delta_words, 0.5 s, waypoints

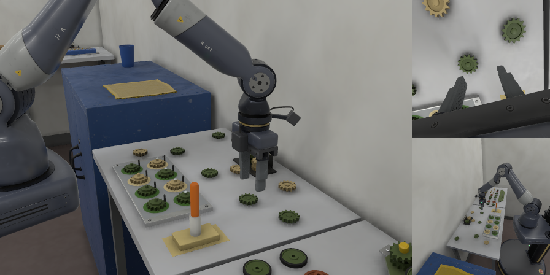R 96 402 793, -1 100 0, 44 0 -90, 54. Base. Camera 1275, 0 36 93, 100 1 0

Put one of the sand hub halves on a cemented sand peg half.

R right 91 down 32 away 85 ccw 1 B500500500
